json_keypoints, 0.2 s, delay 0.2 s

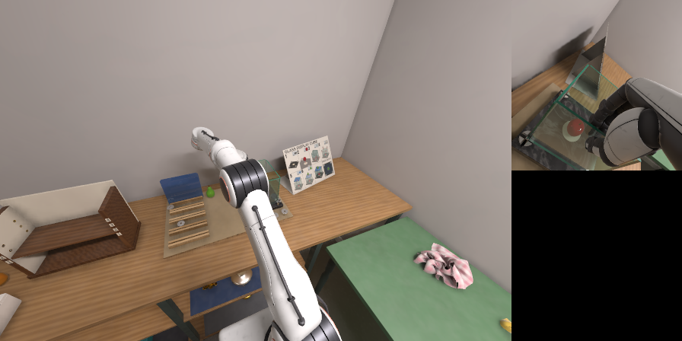R 751 -49 225, -4 -9 -100, 4 -100 8, 0, tips 21 55 176, 33 76 178, 9 76 178, -14 61 80, -31 59 72. Base. Camera 25 126 791, 76 -28 -59, -35 -94 0
{"arm": {"points": [755.7, -39.2, 344.7, 751.1, -39.5, 224.4, 751.8, -59.4, 226.0], "thumb": [21.2, 55.1, 176.0], "index": [33.3, 76.3, 177.6], "middle": [8.8, 75.7, 177.8], "ring": [-14.2, 61.1, 79.8], "little": [-30.9, 59.1, 72.4]}, "base": [0.0, 0.0, 0.000]}

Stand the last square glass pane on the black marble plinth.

{"arm": {"points": [762.0, -36.4, 343.7, 756.0, -37.2, 223.4, 756.8, -57.1, 225.2], "thumb": [21.4, 74.2, 169.0], "index": [31.8, 68.2, 174.4], "middle": [8.1, 65.9, 173.3], "ring": [-14.6, 60.8, 79.8], "little": [-30.2, 59.0, 72.8]}}
